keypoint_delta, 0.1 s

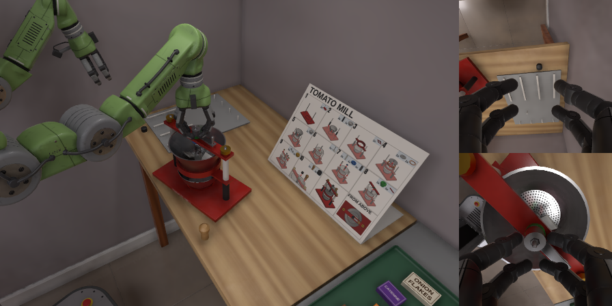R -97 565 750, 1 100 -6, 99 0 12, 29, tips 19 -23 146, 18 22 146, -18 12 144, -18 -12 143. L -430 518 1006, 25 96 12, -41 0 91, 43, tips 19 30 146, 18 -30 147, -18 -30 147, -18 30 147. Base. Camera 794, 0 65 76, 100 0 0

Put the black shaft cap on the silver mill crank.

R500492498487500498514500501t500493500i500507500m500515503r500485503 L504511503510500497493500481t500500500i500500500m500500500r500500500 B500500500
